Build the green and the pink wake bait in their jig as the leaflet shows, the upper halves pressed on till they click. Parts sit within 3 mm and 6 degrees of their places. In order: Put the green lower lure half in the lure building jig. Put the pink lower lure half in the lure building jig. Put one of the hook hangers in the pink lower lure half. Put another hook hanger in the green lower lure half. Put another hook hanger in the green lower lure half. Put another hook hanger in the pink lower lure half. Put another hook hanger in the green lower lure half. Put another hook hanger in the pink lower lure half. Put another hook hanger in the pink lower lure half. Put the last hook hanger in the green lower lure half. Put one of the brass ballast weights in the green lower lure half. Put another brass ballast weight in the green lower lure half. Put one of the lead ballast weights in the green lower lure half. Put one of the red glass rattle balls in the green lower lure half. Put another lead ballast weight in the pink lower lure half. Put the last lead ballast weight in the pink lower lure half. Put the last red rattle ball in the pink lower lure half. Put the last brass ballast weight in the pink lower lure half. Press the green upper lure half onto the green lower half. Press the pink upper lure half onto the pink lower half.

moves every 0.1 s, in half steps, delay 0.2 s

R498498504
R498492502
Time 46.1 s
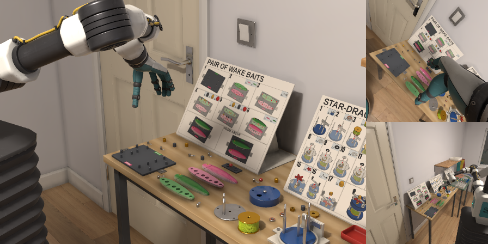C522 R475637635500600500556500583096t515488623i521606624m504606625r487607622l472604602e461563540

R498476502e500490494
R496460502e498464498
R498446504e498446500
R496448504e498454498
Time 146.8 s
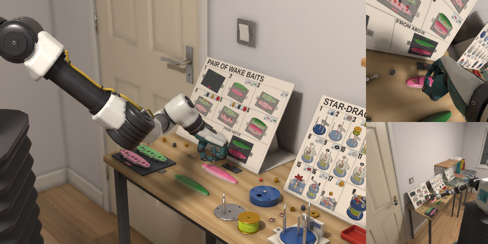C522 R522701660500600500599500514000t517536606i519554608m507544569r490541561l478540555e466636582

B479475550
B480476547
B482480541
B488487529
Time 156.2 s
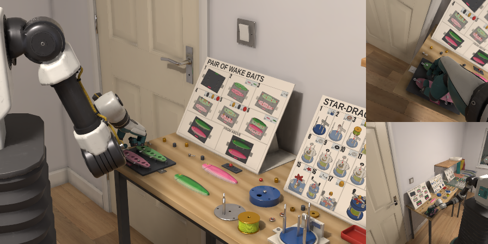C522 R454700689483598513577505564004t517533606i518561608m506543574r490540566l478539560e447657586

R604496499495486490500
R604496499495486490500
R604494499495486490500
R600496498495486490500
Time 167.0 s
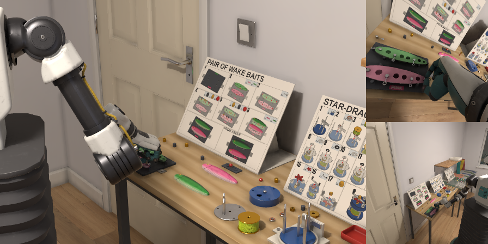C522 R470702662500599513594496534000t518536606i519554608m507543568r490541561l479540555e459652567

R498502500
R498504500
R498504502
R498506502
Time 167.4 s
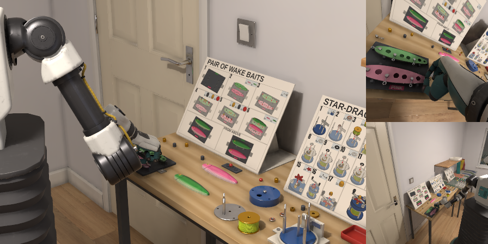C522 R470703662500599513594496534000t518536606i519554608m507543568r490541561l479540555e458652567

hold
hold
hold
Rt500501500i500499499
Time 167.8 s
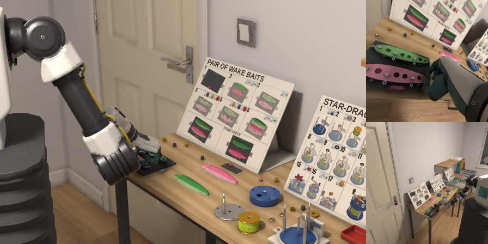C522 R470704662500599513594496534000t518536606i519554608m507543568r490541561l479540555e458652567

Rt500500499i500499500
Rt500498500i500502500
R498498500t500495501i500505500
Rt500496500i499507500m500500501r500500501
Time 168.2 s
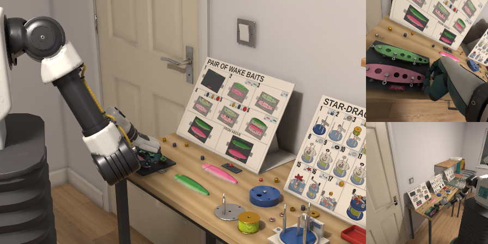C522 R470704662500599513594496534000t518536606i519554607m507543568r490541561l479540555e458652567

Rt500499500m500500503r500500502l500500502
Rm500500504r500499503
Rm500500504r500499503
R498494500r500500502l500500502
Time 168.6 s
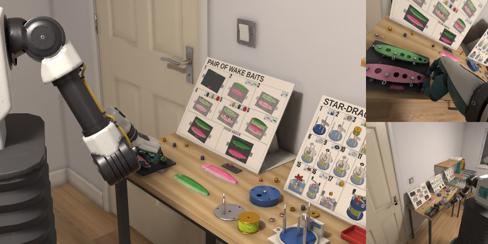C522 R470704662500599513594496534004t518532606i518560608m507543570r490541562l478540556e458652567

R498486500r500500502
R497480516498498500500
R495476542496498500500
R494480570496496500500l501499501
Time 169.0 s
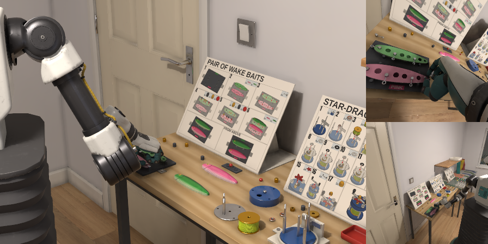C522 R470703662500599513594496534004t518533606i518561608m507543573r490540565l478540558e458652567

R494490590494496500500
R494496602492494500500
R492498604494494500500
R492496604494494498500
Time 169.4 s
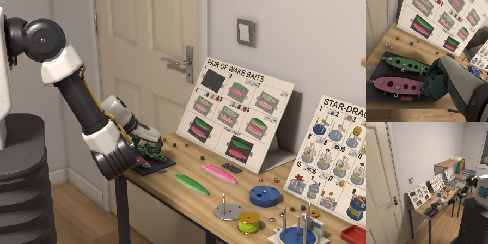C522 R469700671500599510593497536004t518533606i518561608m507543573r490540566l479539559e454655580

R494496600494496498500
R494496602494496500500
R494500600494494500500
R495508582496494498500
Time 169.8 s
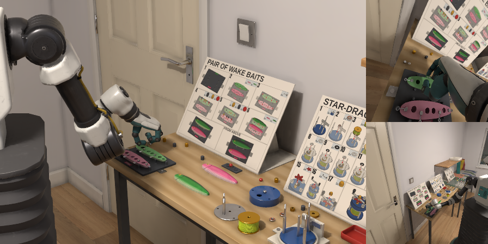C522 R468700696500600504592498540004t518533606i518561608m507543573r490540566l479539560e444655602

R495524554498496498500
R496526526
R500514506500500500500
hold
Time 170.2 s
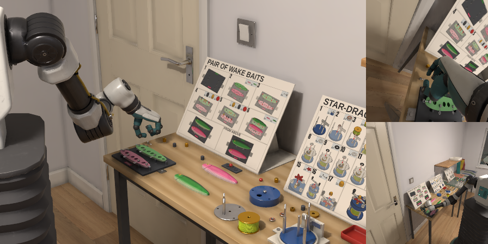C522 R467703713500600500590500544004t518533606i518561608m507543573r490540566l479539560e435648621

hold
R498496498
R498496498500504500500
R498498498500512500500
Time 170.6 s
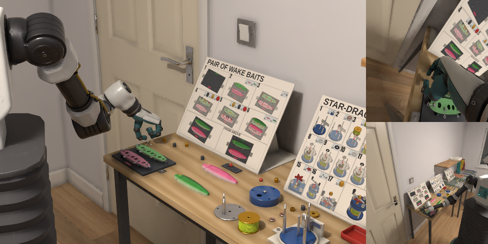C522 R467705714500600500590500544004t518533606i518561608m507543573r490540566l479539560e434647623

R498498496502518498500
R496498496502520498500
R498504494500516500500
R498510496
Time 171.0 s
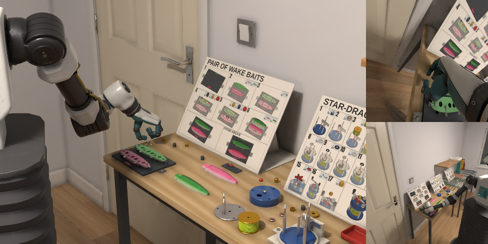C522 R467705714500600500593500537004t518533606i518561608m507543573r490540566l479539560e433647625

R498512498
R498508498
hold
R498498498
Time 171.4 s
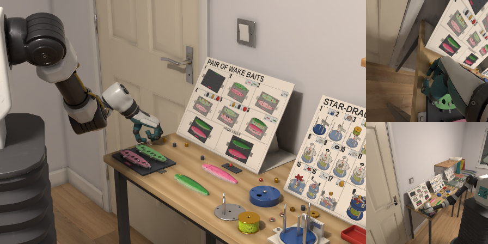C522 R467708714500600500595500530004t518533606i518561608m507543573r490540566l479539560e431645627

hold
hold
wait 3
R500494494
hold
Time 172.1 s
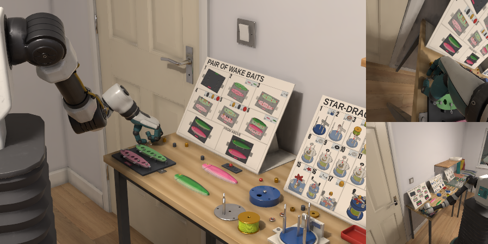C522 R467709714500600500595500530004t518533606i518561608m507543573r490540566l479539560e431645627

hold
hold
R498496500
hold
hold
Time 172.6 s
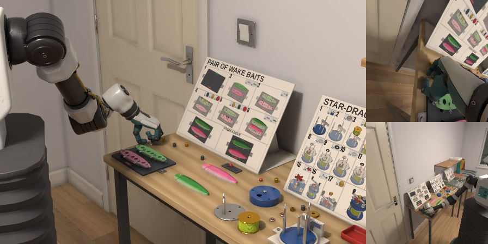C522 R467708713500600500595500530004t518533606i518561608m507543573r490540566l479539560e431646626

hold
R498496498t500504500i500495500
hold
Rt500504500i501495500
Ri501495500m499500501
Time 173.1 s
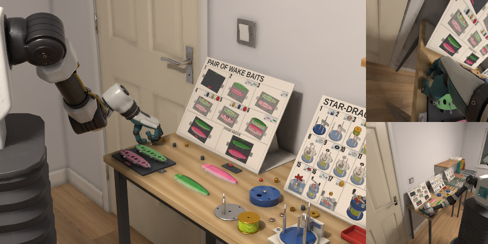C522 R467708714500600500595500530003t518534606i518560608m507543573r490540566l479539560e431645627

Rt500498500i500499500
Rt500499499i500498499m500500499r500500499l500500499
Rm500500497r500500497l500500498
Rt500502499i500497499l500500497
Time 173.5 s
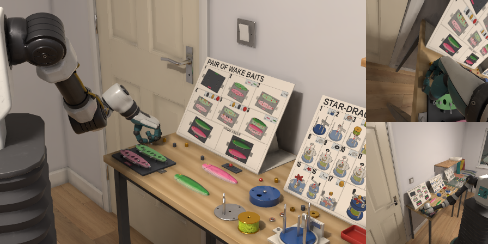C522 R467708714500600500595500530000t517536606i519555608m506543574r490540566l479539560e431645627

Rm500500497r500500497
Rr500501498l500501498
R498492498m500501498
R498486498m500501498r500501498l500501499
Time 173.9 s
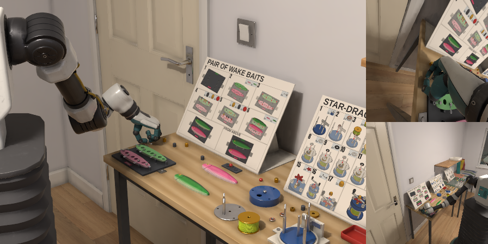C522 R467708714500600500595500530000t517536606i519554608m506543571r490540563l479539557e431645627

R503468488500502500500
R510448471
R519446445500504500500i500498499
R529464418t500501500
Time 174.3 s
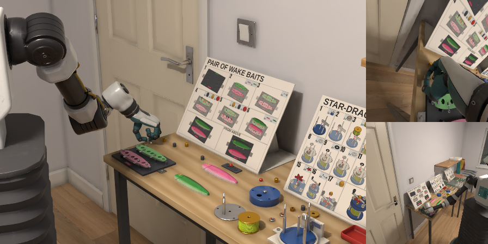C522 R467706713500600500595500530000t517536606i519553608m506544568r490541561l478540555e432646626

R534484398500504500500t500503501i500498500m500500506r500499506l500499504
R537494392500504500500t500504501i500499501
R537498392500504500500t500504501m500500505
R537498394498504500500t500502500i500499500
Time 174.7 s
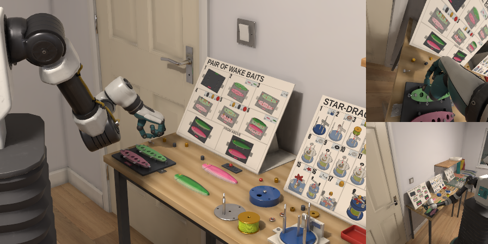C522 R473698698500600500596500528000t518538605i519552607m506544569r490540562l478540556e443652610

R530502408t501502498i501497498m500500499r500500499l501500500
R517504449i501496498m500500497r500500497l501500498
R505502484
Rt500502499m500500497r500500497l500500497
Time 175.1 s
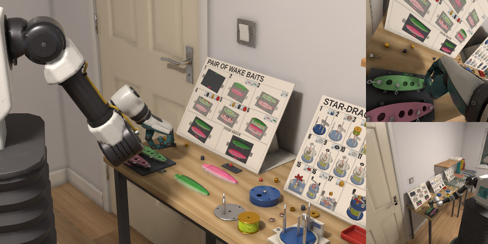C522 R480698679501600500597499525000t517540607i519552608m506544574r490540566l478539559e459651589

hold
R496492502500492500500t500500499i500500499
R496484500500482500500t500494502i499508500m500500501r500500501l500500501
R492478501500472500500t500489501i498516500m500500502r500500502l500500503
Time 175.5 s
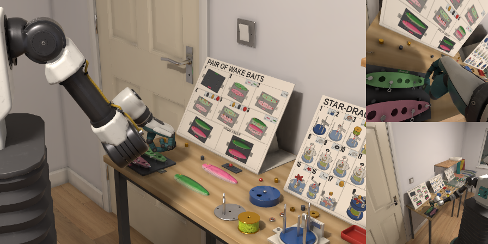C522 R481699675500600500597500525000t518540606i520551608m507544570r491540563l479539556e461651587

R486476503500466500500t499487501i497516500
R479478509500462500500t499490501m500500503r500500502
R473484510500460500500t499495500i499504500l500500501
R471490512500460500500t500498499r499500502
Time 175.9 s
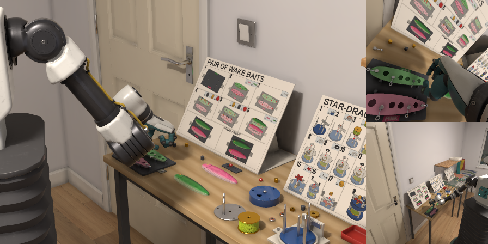C522 R480696675500600500591500542009t517530607i518565608m507544571r491540564l479539558e466648584

R469494512500460500500
R469496512500460500500
R469496512500460500500
R469496512500460502500
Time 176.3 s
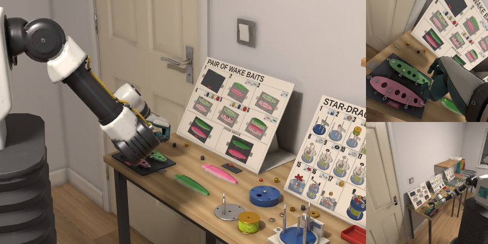C522 R474694677501600500575500566016t517525606i517569608m507544574r490540566l478539559e469646581

R469498510500460502500
R469498512502460500500
R469498512502460500500
R469496512500460500500
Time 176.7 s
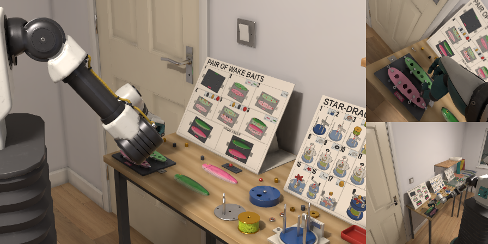C522 R468694680500600499552500585016t517525606i517569608m507544574r490540566l478539559e471644579

R469496512500460500500
R469498512500460500500
R469498512500460502500
R469496512500462502500
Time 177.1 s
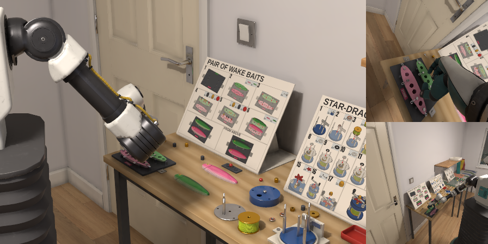C522 R463694682501600500529500596016t517525606i517569608m507544574r490540566l478539559e473643580

R469496512500462500500
R469498512500460500500
R469498512500460500500
R471496512500460500500
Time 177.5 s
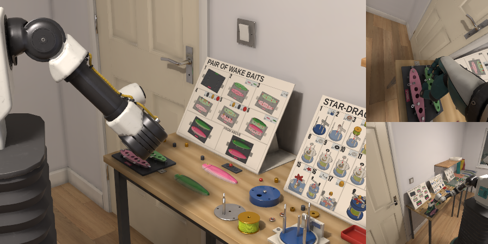C522 R456694685500600500497500600016t517525606i517569608m507544574r490540566l478539559e473642582

R469498512500460500500
R469498512500460500500
R469498510500460502500
R471496510500462500500
